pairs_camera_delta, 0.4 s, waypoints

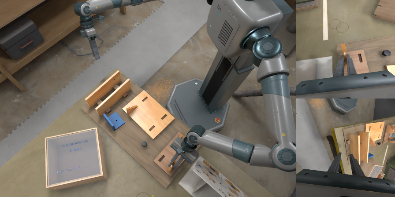R -298 -247 1288, 13 80 58, 43 48 -76, 36. L 124 344 1142, -35 71 61, -74 -61 28, 11. Base. Camera 1254, 2 -43 -90

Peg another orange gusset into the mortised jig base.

R: position x=+0 y=-1 z=+0 | L: position x=-31 y=-100 z=-47 rotation rx=+0.1 ry=+0.5 rz=+1.2 grip=-11 | base forward=+0 left=+0 turn_left=+0.0
